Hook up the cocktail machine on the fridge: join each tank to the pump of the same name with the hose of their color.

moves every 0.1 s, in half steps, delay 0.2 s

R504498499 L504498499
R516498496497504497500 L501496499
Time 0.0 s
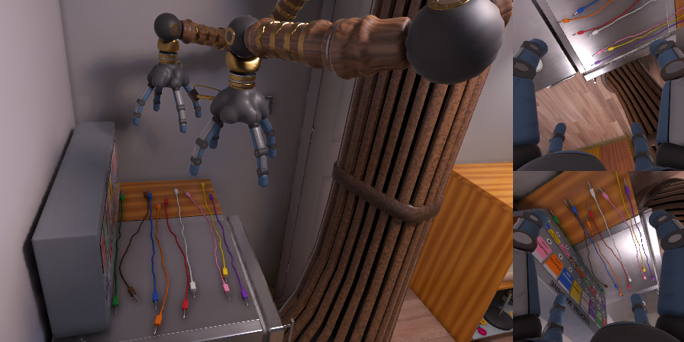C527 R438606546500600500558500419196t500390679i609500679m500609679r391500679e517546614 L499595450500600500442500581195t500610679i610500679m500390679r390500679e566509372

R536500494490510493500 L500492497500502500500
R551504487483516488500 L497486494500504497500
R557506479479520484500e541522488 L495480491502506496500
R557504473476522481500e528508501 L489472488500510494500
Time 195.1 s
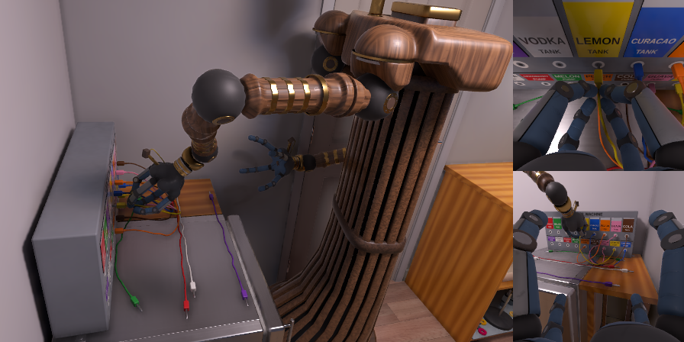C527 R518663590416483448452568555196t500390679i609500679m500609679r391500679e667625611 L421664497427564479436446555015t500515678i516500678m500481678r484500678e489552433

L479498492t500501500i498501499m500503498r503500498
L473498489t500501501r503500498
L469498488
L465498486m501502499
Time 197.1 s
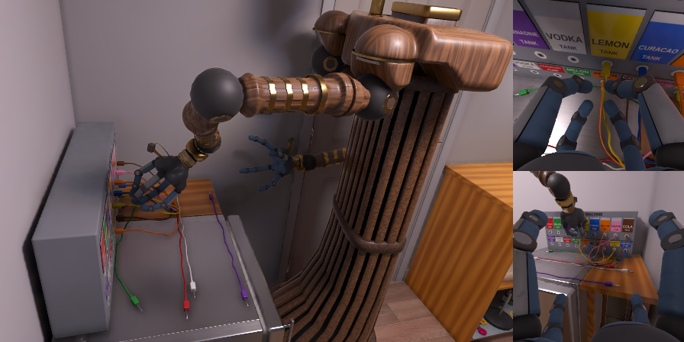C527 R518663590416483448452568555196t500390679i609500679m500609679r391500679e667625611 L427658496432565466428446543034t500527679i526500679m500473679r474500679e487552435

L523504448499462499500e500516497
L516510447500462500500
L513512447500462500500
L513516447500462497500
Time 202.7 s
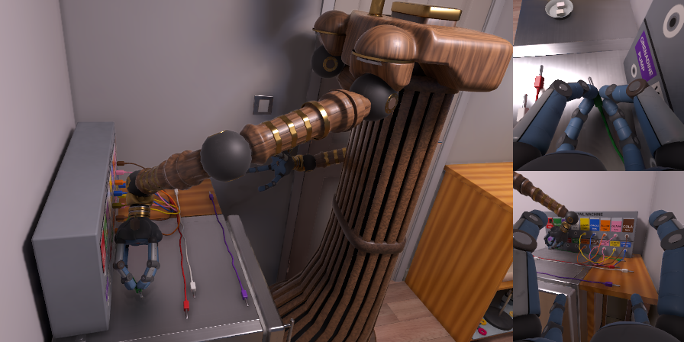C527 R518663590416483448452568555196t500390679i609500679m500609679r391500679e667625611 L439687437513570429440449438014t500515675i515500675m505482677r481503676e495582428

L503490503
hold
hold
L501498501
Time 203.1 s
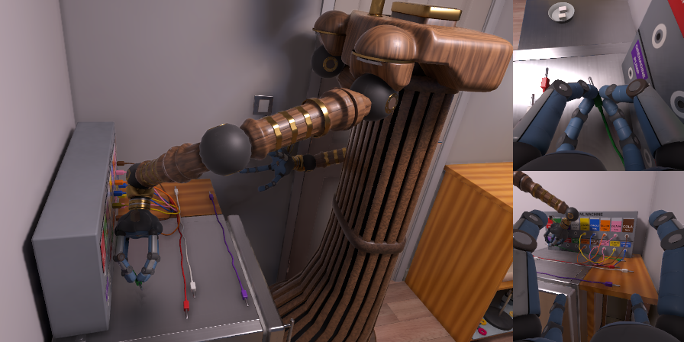C527 R518663590416483448452568555196t500390679i609500679m500609679r391500679e667625611 L439683438513570429440449438014t500515675i515500675m505482677r481503676e494578427

hold
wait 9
L509482497
L516466493499500499500
L532450484
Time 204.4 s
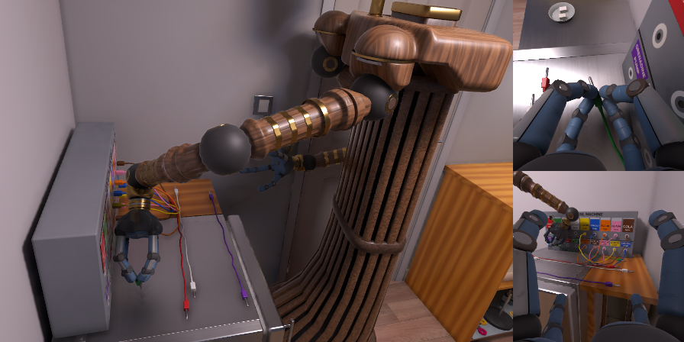C527 R518663590416483448452568555196t500390679i609500679m500609679r391500679e667625611 L439682438513570429440449438014t500515675i515500675m505482677r481503676e494578428

L546438476
L553426469497500500500
L557420468e526422461
Re499502501 L559416466e525400468
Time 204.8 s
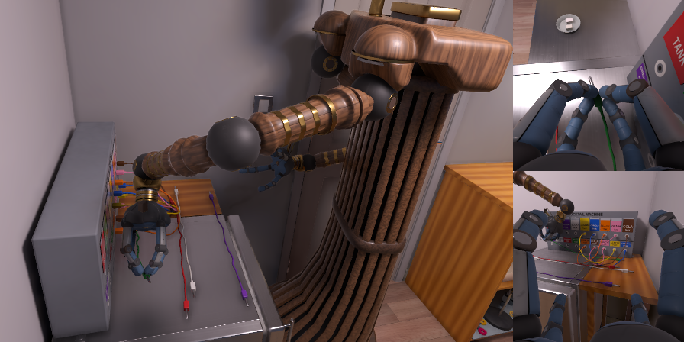C527 R518663590416483448452568555196t500390679i609500679m500609679r391500679e667625611 L446673435513569429440449439014t500515675i515500675m505482677r481503676e498571420

L557416468497498497500e533412465
L557416470e540430467
L555410470
L555412470497498497500
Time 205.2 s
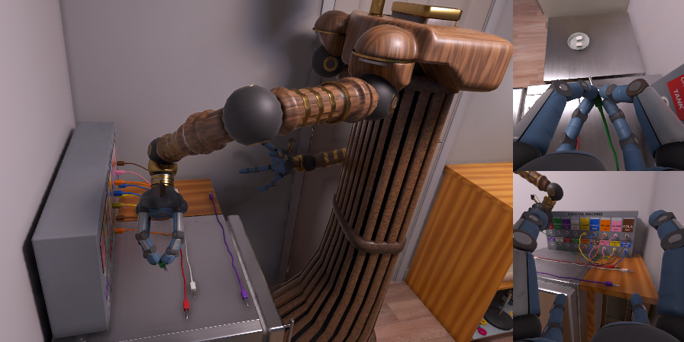C527 R518663590416483448452568555196t500390679i609500679m500609679r391500679e667625611 L460653426513568428440448440014t500515675i515500675m505482676r481503676e506553410

L552408470496498498500
L550410474
L549408476497498497500e553424483
L549408476
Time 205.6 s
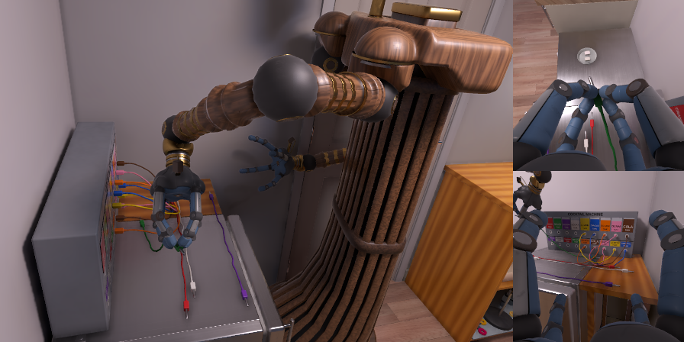C527 R518663590416483448452568555196t500390679i609500679m500609679r391500679e667625611 L470636420513567427440447440014t500515675i515500675m505482676r481503677e518537403

L546408476496498498500
L546408476
L543406478
L539414480497500497500e564452492
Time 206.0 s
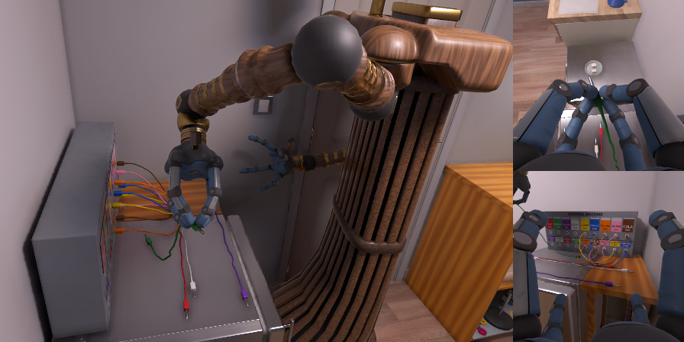C527 R518663590416483448452568555196t500390679i609500679m500609679r391500679e667625611 L481613414514566426439446441014t500515675i515500675m505482676r481503677e532521399

L533424482
L524444488
L516464493497498500500
L509482497
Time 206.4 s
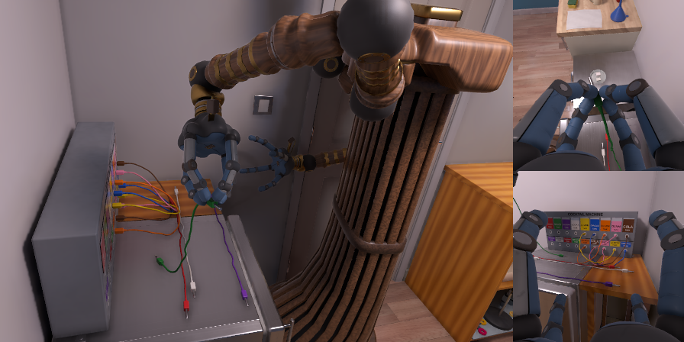C527 R518663590416483448452568555196t500390679i609500679m500609679r391500679e667625611 L489595409514565425439446442013t500515675i515500675m505482676r481503677e547509397

hold
hold
hold
hold
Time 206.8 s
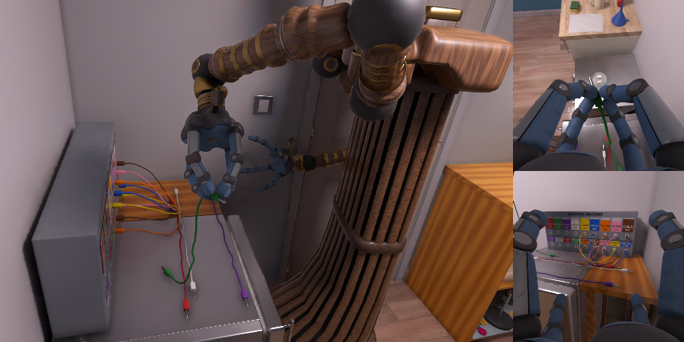C527 R518663590416483448452568555196t500390679i609500679m500609679r391500679e667625611 L490592408515564425439446442013t500515675i515500675m505482676r481503677e551506397

hold
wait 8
L498498518500502500500
L492500538500504500500
L484506559500510500500
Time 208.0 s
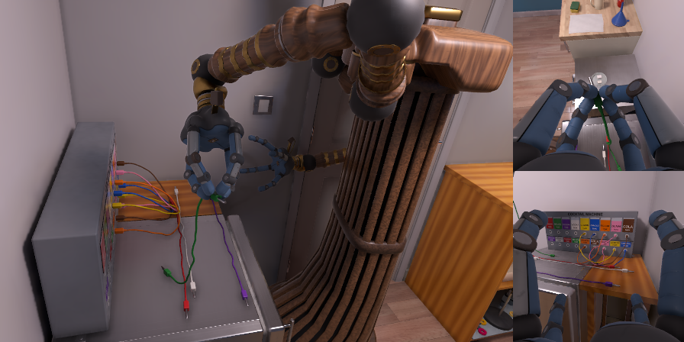C527 R518663590416483448452568555196t500390679i609500679m500609679r391500679e667625611 L490592408515564425439446442013t500515675i515500675m505482676r481503677e550506397

L478512576501518501500e447506520
L477516586501526501500e443506524
L475518590503532500500e443510524
L475522587503534500500e446514524
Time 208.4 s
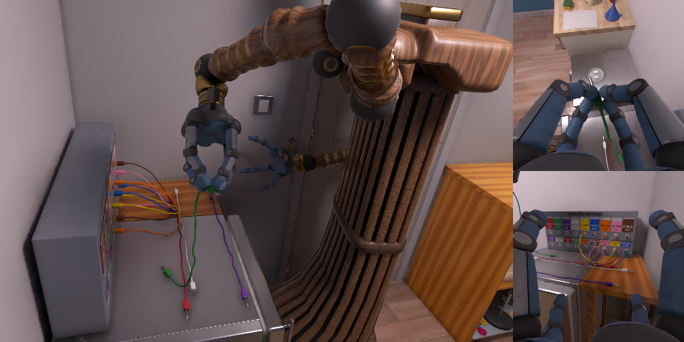C527 R518663590416483448452568556196t500390679i609500679m500609679r391500679e667625611 L486594420508564424435446447013t500515675i515500675m505482676r481503677e541507400

L475526581503536500500e448516524
L473532579504536502500e448520524
L471534577504536502500
L471540574503536500500
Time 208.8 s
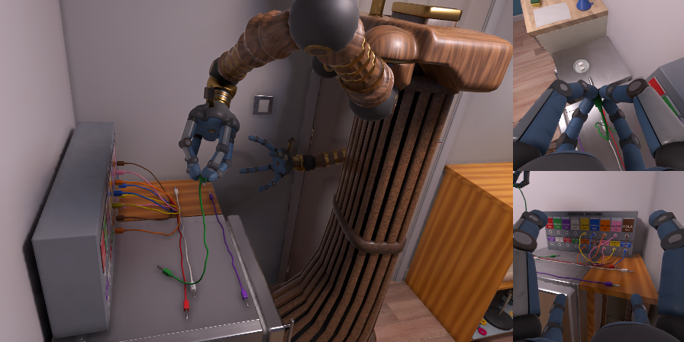C527 R518663590416483448452568555196t500390679i609500679m500609679r391500679e667625611 L480599439489565425423446465013t500515675i515500675m505482676r481503677e528510406

L471544571503536500500
L470548567506536500500
L470552561506536500500
L470556556503538500500
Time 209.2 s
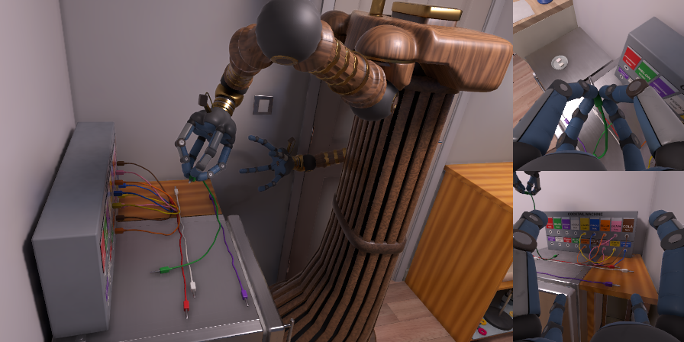C527 R518663590416483448452568555196t500390679i609500679m500609679r391500679e667625611 L472609455469566432416447486013t500515675i515500675m505482676r481503677e516516413

L470560553503538500500
L469564549504536499500
L466566543504536499500e483534502
L466570537503536500500e486532500
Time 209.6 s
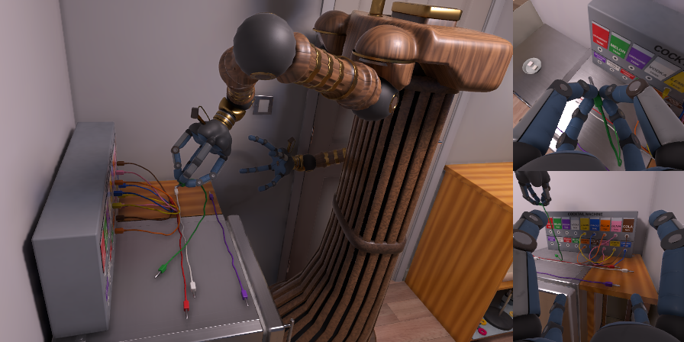C527 R518663590416483448452568555196t500390679i609500679m500609679r391500679e667625611 L465620467454568443415447506013t500515675i515500675m505482676r481503677e507525417

L468572530503536500500e492536494
L467574526504538499500e502536484
L467576520504538499500e506536480
L466578513504536499500
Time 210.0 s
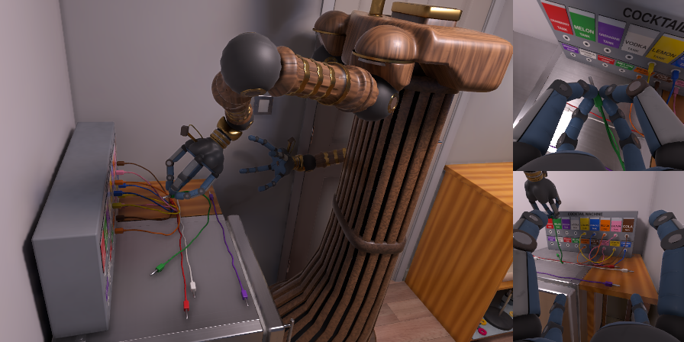C527 R518663590416483448452568555196t500390679i609500679m500609679r391500679e667625611 L456638478440569461420448531013t500515675i515500675m505482676r481503677e503533418

L464578509504536499500
L462578503504538499500
L460578499503538497500e528548463
L456580495503536497500e535564456
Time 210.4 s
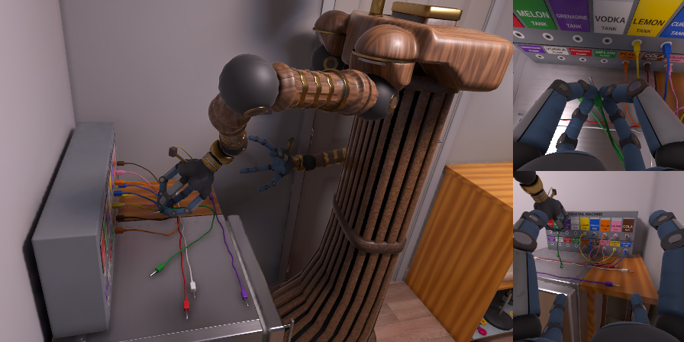C527 R518663590416483448452568555196t500390679i609500679m500609679r391500679e667625611 L447656482432571480431449551013t500515675i515500675m505482676r481503677e503542415

L452580487504534499500e538572459
L450570482503528500500e533566465
L450556482501522499500e520546484
L458536485501512499500
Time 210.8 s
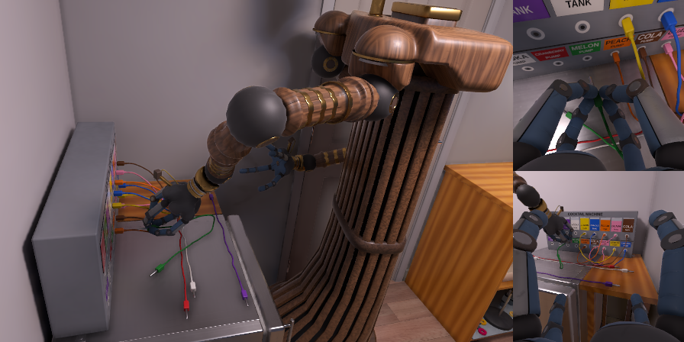C527 R518663590416483448452568555196t500390679i609500679m500609679r391500679e667625611 L437674483431572500446449567013t500515675i515500675m505482676r481503676e509555408

L469518488501506501500
L485508493
L497500497500500500500
hold
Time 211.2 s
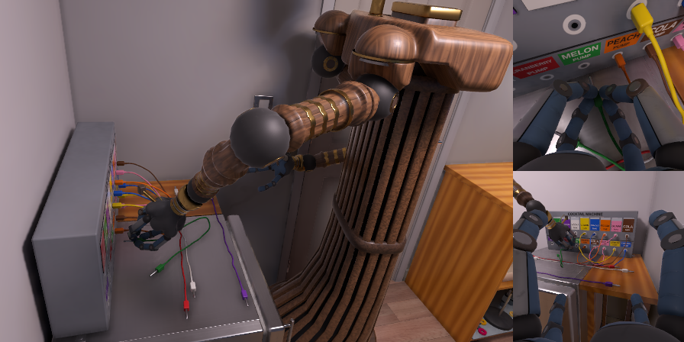C527 R518663590416483448452568555196t500390679i609500679m500609679r391500679e667625611 L428683480432573508454449572013t500515675i515500675m505482676r481503676e510562406

hold
hold
hold
hold
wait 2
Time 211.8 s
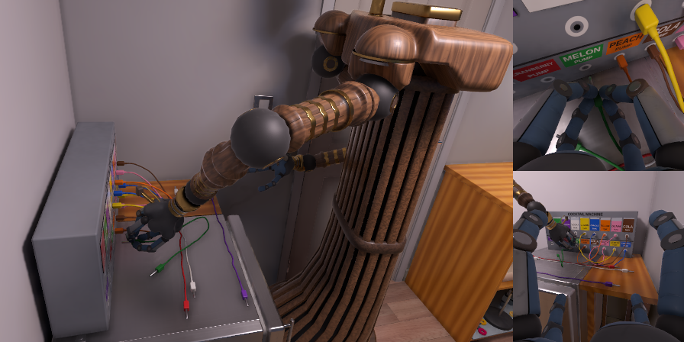C527 R518663590416483448452568555196t500390679i609500679m500609679r391500679e667625611 L427684480432573508454449572013t500515675i515500675m505482676r481503676e510562406

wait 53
L486494497502494487500e486480511
L473492492505490479500e475464523
L472492496503492483500e475466523
L479496498502496490500
L487502498501500499500
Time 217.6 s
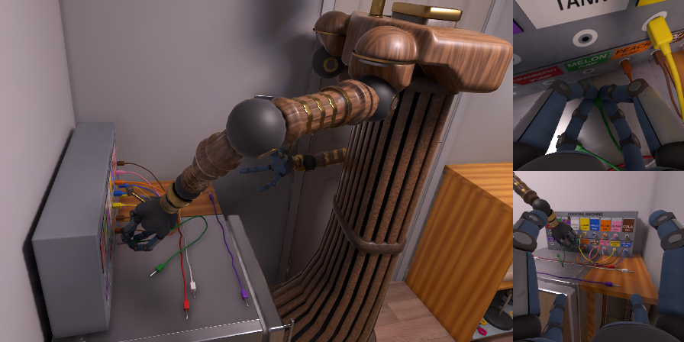C527 R518663590416483448452568555196t500390679i609500679m500609679r391500679e667625611 L423683478439579507446452569013t500515675i515500675m505482676r481503676e508558408

L493508496498500504500
L493508496496500510500
L492502497495500515500
L493500498497500514500m495506497
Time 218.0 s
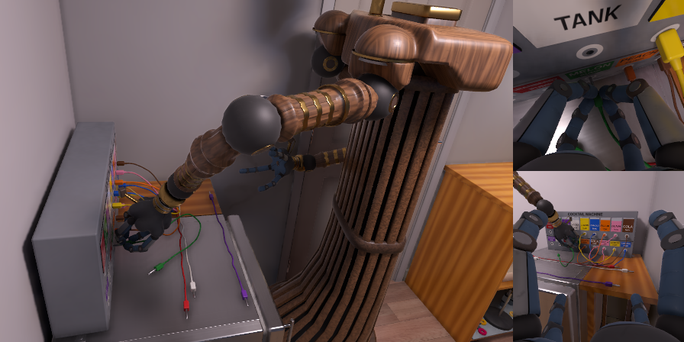C527 R518663590416483448452568555196t500390679i609500679m500609679r391500679e667625611 L420684478440580507445453568013t500515675i515500675m505482676r481503676e506557410

L494498500497500511500
L496498501
hold
Li499500499
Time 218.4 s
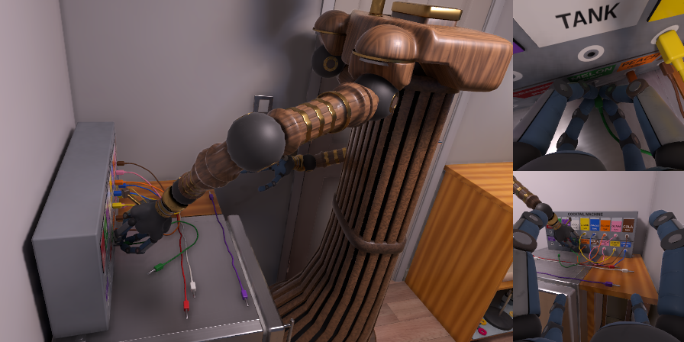C527 R518663590416483448452568555196t500390679i609500679m500609679r391500679e667625611 L418685477432574504449449570013t500515675i514500675m504482676r481504676e509564408

hold
hold
hold
hold
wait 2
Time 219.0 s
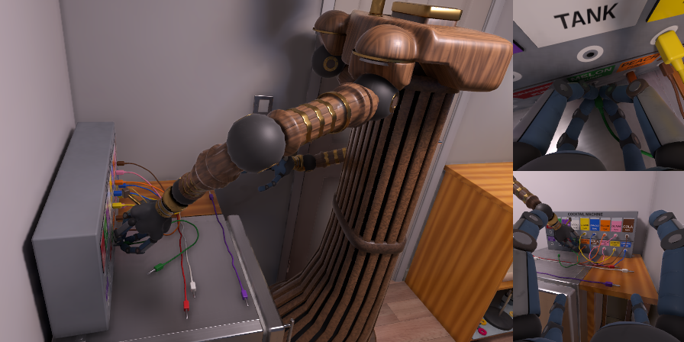C527 R518663590416483448452568555196t500390679i609500679m500609679r391500679e667625611 L418685477432573504450449570013t500515675i514500674m504482676r481504676e509565408

hold
hold
hold
hold
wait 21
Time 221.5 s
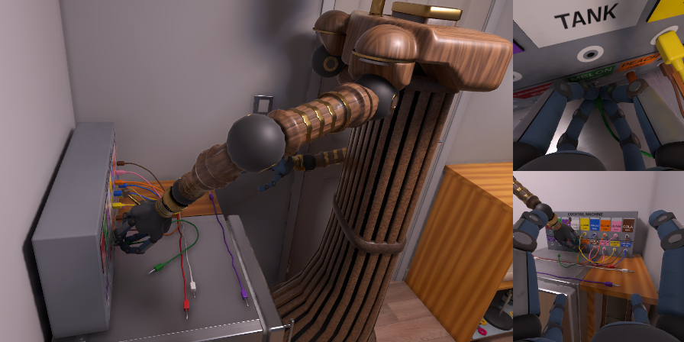C527 R518663590416483448452568555196t500390679i609500679m500609679r391500679e667625611 L418685477432573504449449570013t500515675i514500674m503482676r482504676e509565408

hold
hold
hold
hold
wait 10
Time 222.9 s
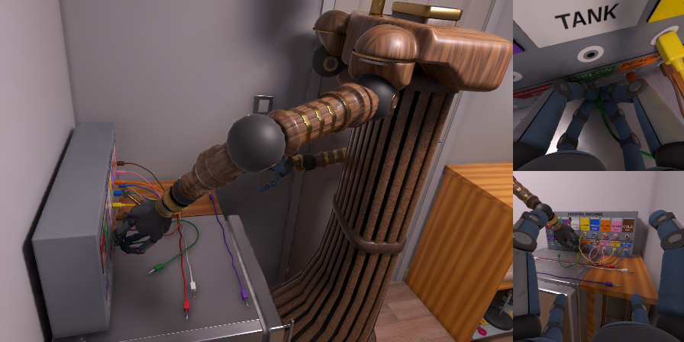C527 R518663590416483448452568555196t500390679i609500679m500609679r391500679e667625611 L418685477432573504449449570014t500515675i514500674m503482677r482505676e509565408

hold
hold
hold
hold
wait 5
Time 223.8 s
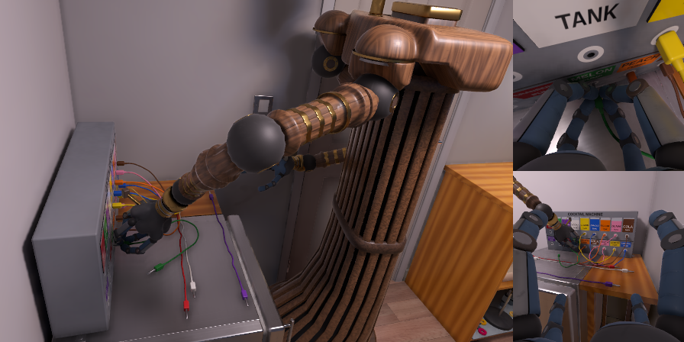C527 R518663590416483448452568555196t500390679i609500679m500609679r391500679e667625611 L418685477432573504449449570014t500515675i513500674m503482677r483505676e509565408

hold
hold
hold
hold
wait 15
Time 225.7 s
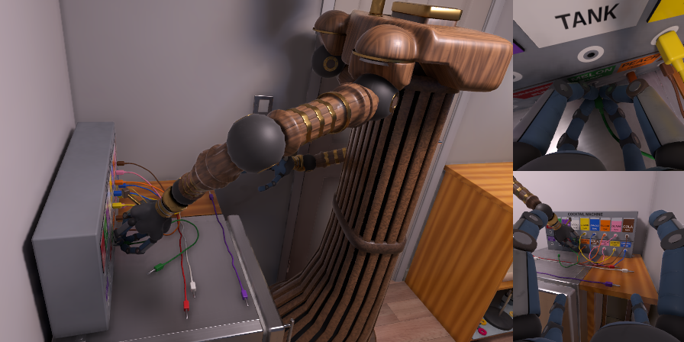C527 R518663590416483448452568555196t500390679i609500679m500609679r391500679e667625611 L418685477432573504449449570014t500515675i513500674m502482677r483505676e509565408

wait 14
L500500503t500496498i493500497m498513493r511495494
L499504501t500489493i484500490m498522486r520495487
L496502501t500488492i483500488m498525484r522495485
L493500501t500493495i486499491m498520488r518494489
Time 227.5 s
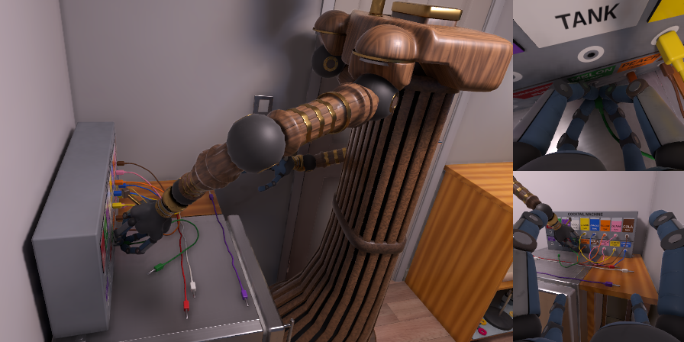C527 R518663590416483448452568555196t500390679i609500679m500609679r391500679e667625611 L418685477432573504449449570013t500514675i513500674m502482676r484505675e509565408

L492498500t500491495i484500489m498523486r520493488
L492498500t500492495
Lr521492487
hold
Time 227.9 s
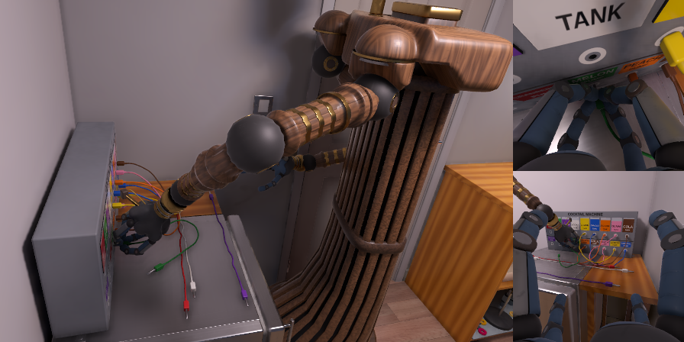C527 R518663590416483448452568555196t500390679i609500679m500609679r391500679e667625611 L417686476432573504449449570008t500511673i511500673m501484675r485508674e508565408

hold
hold
hold
L498498504t500494496r521493487
L500496506t500499500i492502494m500514492r514493492
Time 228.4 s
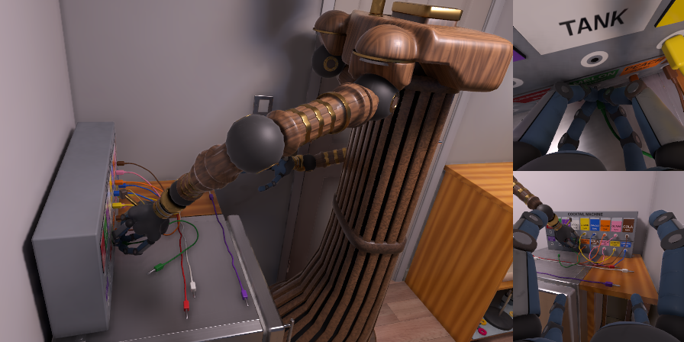C527 R518663590416483448452568555196t500390679i609500679m500609679r391500679e667625611 L416685476432573504449449570005t500509672i511499673m501484675r485509674e508566409

Lt500510504i506502501m500500499r500493499
L503496506500500500500t500515507i513502506m499492504r492493504
L511498509498492504500t500515506i516502506m499490504r489492504
L521502510498486507500i518502507m499491503r489494504
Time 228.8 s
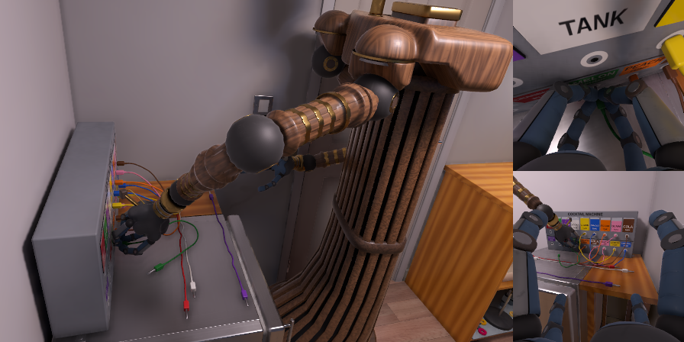C527 R518663590416483448452568555196t500390679i609500679m500609679r391500679e667625611 L417685476432573504449449570011t500514674i512498673m501483675r483508675e508566409

L524506508496482507500t500503501i515502505m499493502r492494502
L525508509496480507500t500497500i500500501m500502500r502498500
L525506512497480508500t500491501i489500500m500510500r510500500
L527504511497480508500t500489500i485499499m500513500r513501500
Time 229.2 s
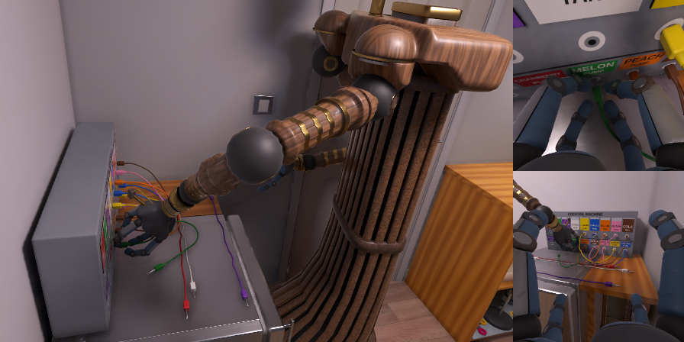C527 R518663590416483448452568556196t500390679i609500679m500609679r391500679e667625611 L420686477429570494444448565034t500526679i530501680m500473679r472499679e509572409

L527504511496480507500t500497499i494500497m500505498r504500498
L525504512496480507500t500497498i495500497m500504498r504500498
L517504509497488506500t500495498i494500497m500504498r504500498
L507500504
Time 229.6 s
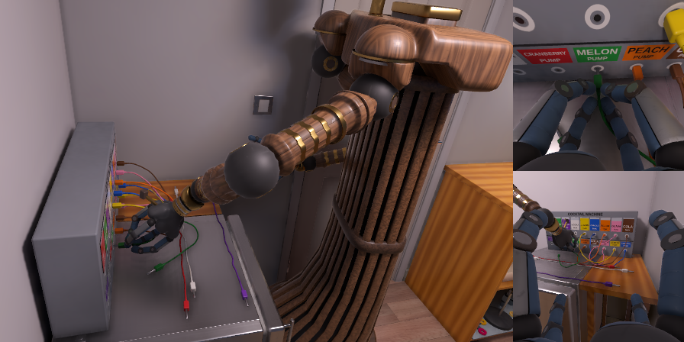C527 R518663590416483448452568555196t500390679i609500679m500609679r391500679e667625611 L426687479427566482438446557015t500518679i519500679m500483678r483500678e508581411

hold
Lt500500501i500500501m500500501r500500501
Lt500499500i500499500m500501500r501500500
Lt500501501i502500501m500498501r498500501
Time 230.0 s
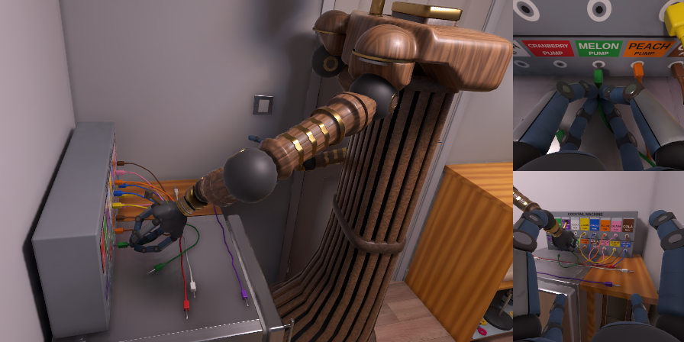C527 R518663590416483448452568555196t500390679i609500679m500609679r391500679e667625611 L427688479426564479437445555008t500514678i514500677m500486677r486500677e508585413

Lt500499500i499500500m500501500r501500500
L497498500t500499499m500501499r502500499
L489498500t500501500i499500501m500500501r501500501
L482498498t500501501r500500501
L486498497
L501498501t500503502
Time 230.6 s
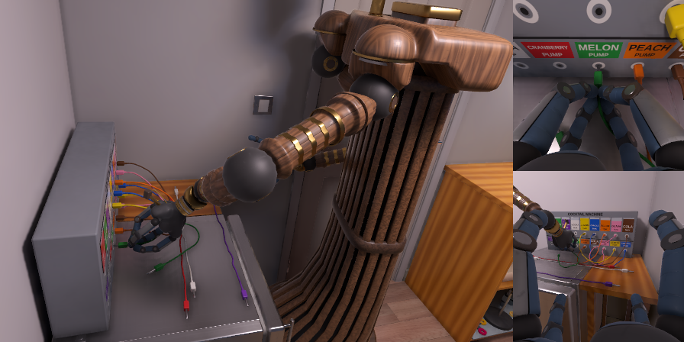C527 R518663590416483448452568555196t500390679i609500679m500609679r391500679e667625611 L426688479426564479437446555007t500513678i514500678m500486678r486500678e507584413

hold
Lt500504502
hold
Lt500504502
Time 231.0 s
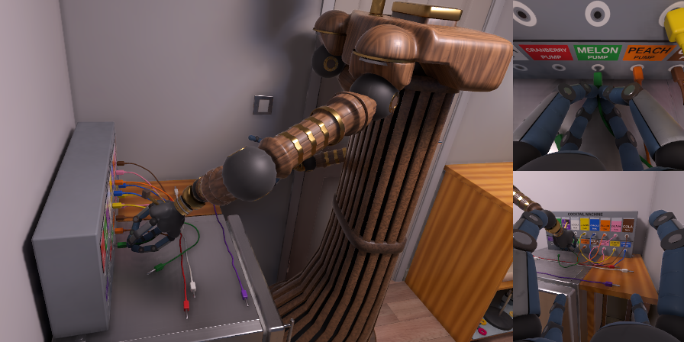C527 R518663590416483448452568555196t500390679i609500679m500609679r391500679e667625611 L425688479426564479437446555008t500513678i514500679m500485679r485500679e507584414

hold
L493500498t500504502
L480500494t500505502
L472498491i501501500
L468498489i502503501
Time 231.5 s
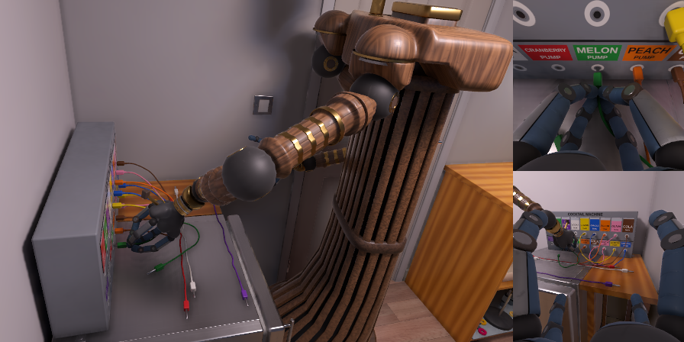C527 R518663590416483448452568555196t500390679i609500679m500609679r391500679e667625611 L425688479426564479437446555006t500512678i513499678m500486679r485500679e507584414

L465498486t500510505i503505502
L459500483t500512506m500501499
L471500489t500512506i504507502
L472500488499500501500t500513507i505508503
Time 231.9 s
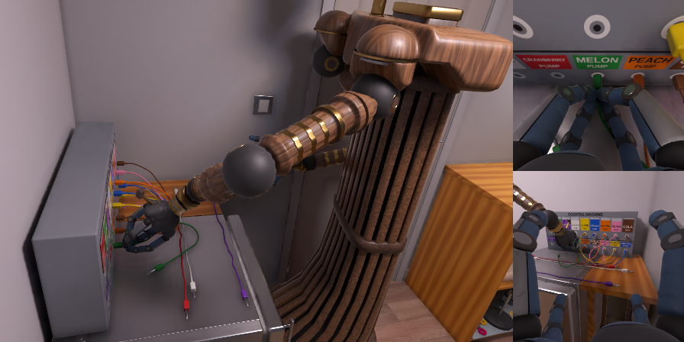C527 R518663590416483448452568555196t500390679i609500679m500609679r391500679e667625611 L421687478427565479436446555005t500509675i512496677m500485680r485499679e506583414

Lt500514507
Lt500515508i506510504m501502499
Lt500516509
Lt500518509i507511504
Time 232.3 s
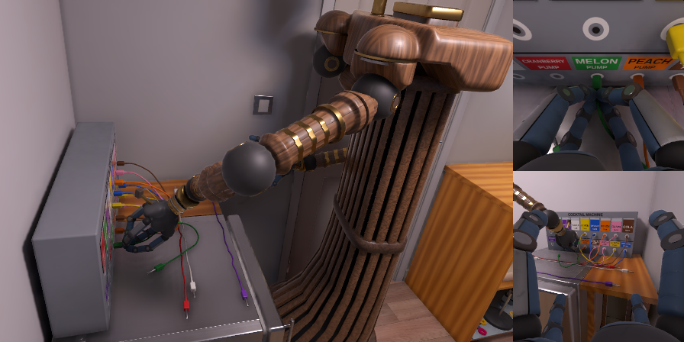C527 R519663590416483448452568555196t500390679i609500679m500609679r391500679e667625611 L421687478427565479436446555004t500508675i512495677m499485679r485499679e506583415

L476502489t500523510i511512505m501500499r498501500
L492504494t500531510i518513505m501493499r492501500
L511504500t500536509i525514504m501487499r488501500
L517500506t500537508i526511503m500489500r490500500
L521496508t500505499i521506503m500494501
